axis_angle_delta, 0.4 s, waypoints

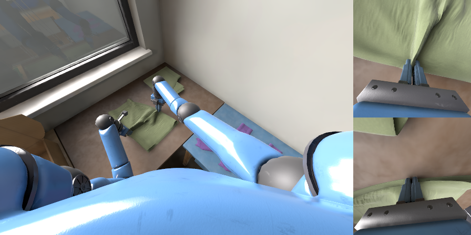R 580 109 16, -22 13 -97, -49 -87 0, 7. L 409 294 20, 18 -14 -97, -61 -79 0, 10. Base. Camera 95 -3 734, 50 -2 -87, -4 -100 0

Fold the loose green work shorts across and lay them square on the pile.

right position: 0.0 -0.1 0.5; rotation: 0.57 -0.17 -0.80 1.4; gripper: 0.6
left position: 0.1 0.1 0.5; rotation: 0.85 -0.48 -0.23 2.2; gripper: 0.6
base: 0.0 0.0 0.0
